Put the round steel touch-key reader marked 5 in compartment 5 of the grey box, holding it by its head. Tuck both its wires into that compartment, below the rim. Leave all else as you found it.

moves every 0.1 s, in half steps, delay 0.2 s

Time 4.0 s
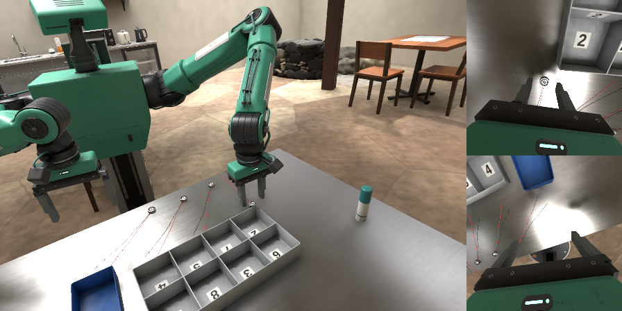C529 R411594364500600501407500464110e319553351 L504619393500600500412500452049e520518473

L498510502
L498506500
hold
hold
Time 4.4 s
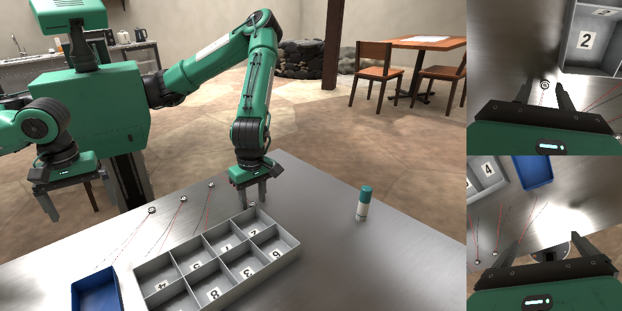C529 R411594364500600501407500464110e319553352 L505622393500600500412500452049e521519472

L496498502500500500460
L496498502500500500460
L498498502500500498460
hold
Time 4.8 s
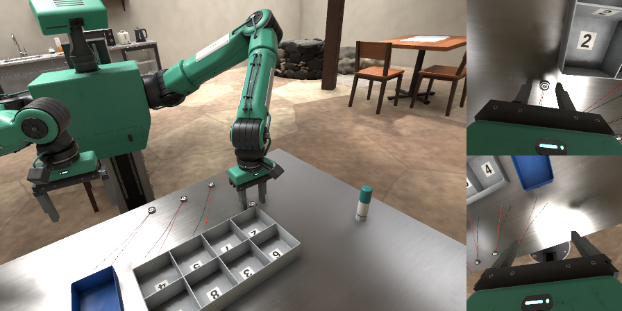C529 R411594364500600501407500464110e319553352 L504623393500600500412500452040e521519472

L498496500500500500500
hold
hold
L498496502
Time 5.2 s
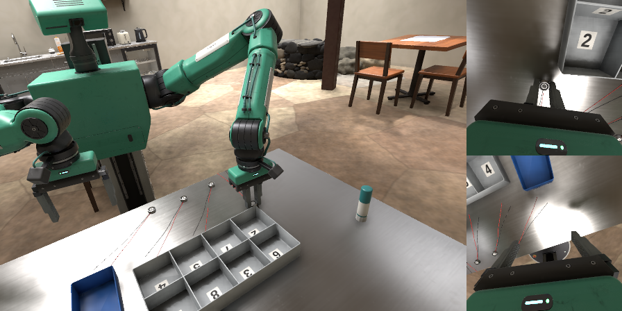C529 R411594364500600501407500464110e319553352 L504623393500600500412500452021e521519471

L496480504
L496462504500496500500
L496440506500492500500
L494420506500488500500
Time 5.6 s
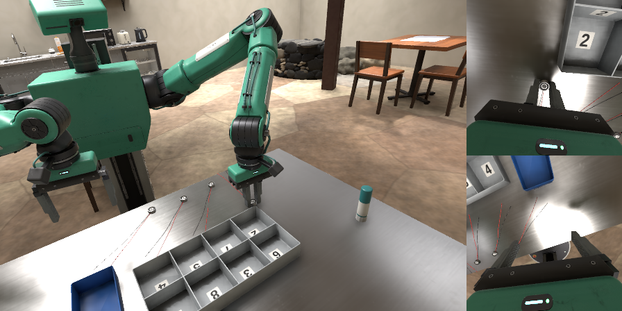C529 R411594364500600501407500464110e319553352 L504620393500600500412500452021e521518472

L492398508500482500500
L492384510502474500500
L490380508502464500500
L486386500500456498500
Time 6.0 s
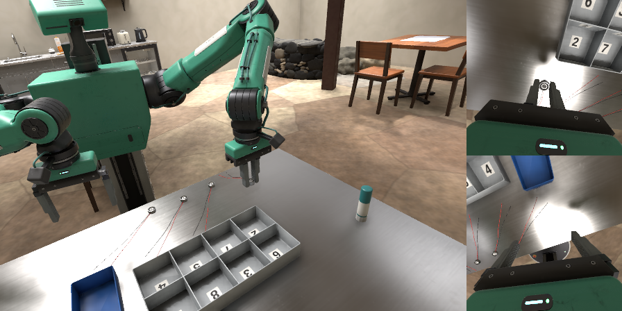C529 R411594364500600501407500464110e319553352 L504605395500600499417499444021e519512479

R498498500 L484398490500448498500e476466502
L482408482502440500500e486482490
L479422470500432500500e495500474
L475434463500428500500e497506462
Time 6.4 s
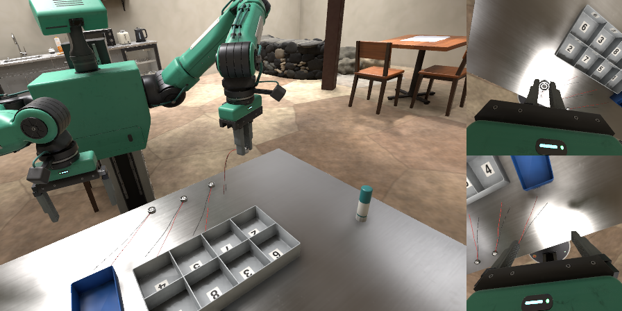C529 R411594364500600501407500464110e319553351 L501577394500600500445500417021e514503485

L471448453500424500500e497512448
L469458447500424498500e495512440
L469468443500422498500e489510434
L469472441498422498500e487512432
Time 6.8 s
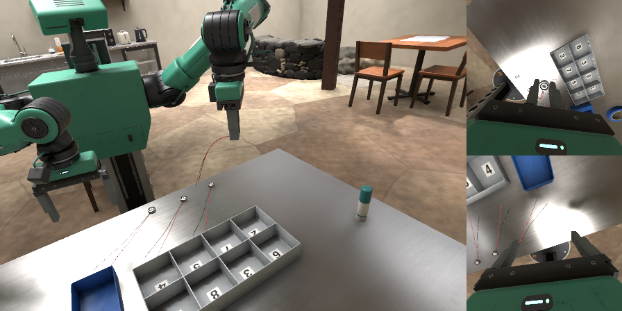C529 R411594364500600500407500464110e319553352 L496564385500600500497500400021e513503478

L471476443498428498500e479506436
L473480447498434500500e479506440
L475486457498446500500e479504448
L481490466498458500500e485508458
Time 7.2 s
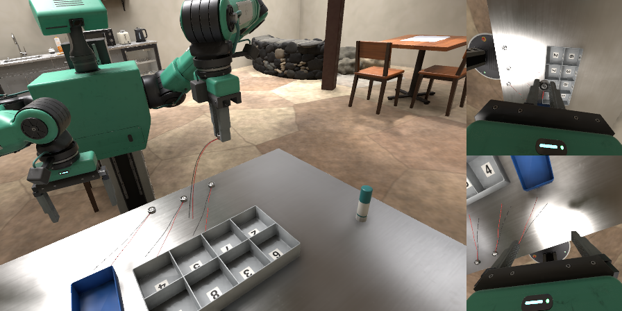C529 R411594363500600501407500464110e319553352 L490559374500600501546500411021e509504465

L488492478500472500500e493514468
L494494488500484500500e502518476
L496498494500492498500e502512486
hold
